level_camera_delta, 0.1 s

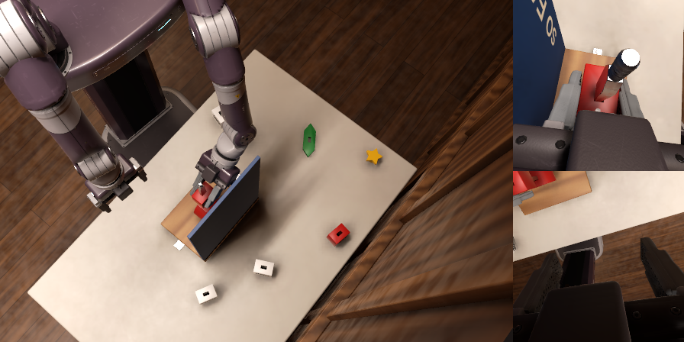R -286 1131 302, 0 100 0, -72 0 -69, 94. L -124 1304 334, -44 71 -55, -78 1 63, 40. Base. Camera 1487, 1 96 30, 100 -1 0

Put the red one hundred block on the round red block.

R500500500 L499541502500500500493
